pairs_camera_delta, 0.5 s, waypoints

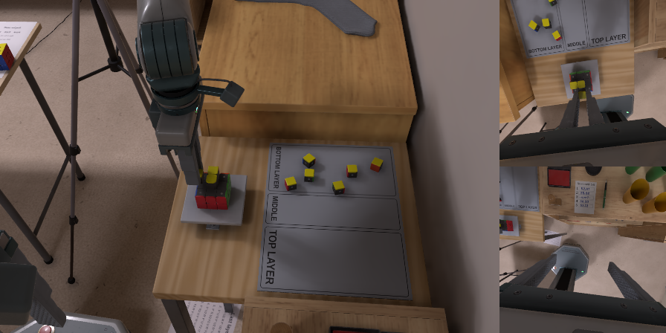R -191 186 386, 5 64 77, -17 76 -62, 128. L -96 10 833, 4 64 77, -9 77 -63, 17. Base. Camera 1603, -5 -64 -77

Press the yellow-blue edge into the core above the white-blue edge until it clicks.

R: position x=+0 y=+0 z=+0 rotation rx=+0.0 ry=+0.0 rz=+0.0 | L: position x=+4 y=+6 z=+5 grip=-17 | base forward=+0 left=+0 turn_left=+0.0
